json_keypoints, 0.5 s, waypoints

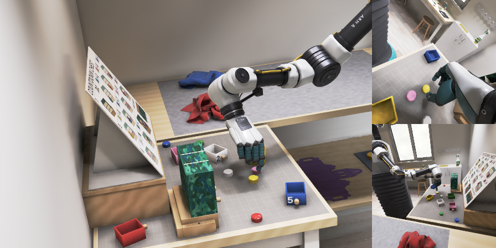R 472 -372 58, 0 0 -100, 26 96 0, 22, tips 15 21 124, 15 72 126, 7 43 74, -10 40 66, -21 39 59. Base. Camera 1444 540 772, -58 -71 -40, -74 67 -11
{"arm": {"points": [471.6, -372.5, 177.9, 466.1, -392.3, 57.8, 477.0, -352.2, 57.9], "thumb": [14.6, 21.1, 124.4], "index": [15.2, 71.8, 125.7], "middle": [6.6, 43.3, 74.3], "ring": [-9.6, 40.1, 65.6], "little": [-21.4, 38.7, 59.2]}, "base": [0.0, 0.0, 0.000]}

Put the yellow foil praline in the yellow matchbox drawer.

{"arm": {"points": [472.9, -373.1, 138.7, 468.0, -393.0, 18.6, 478.8, -352.9, 18.7], "thumb": [14.7, 20.8, 124.4], "index": [15.2, 71.9, 125.6], "ring": [-9.6, 40.1, 66.1], "little": [-21.2, 38.8, 59.3]}, "base": [0.1, 0.0, 0.000]}
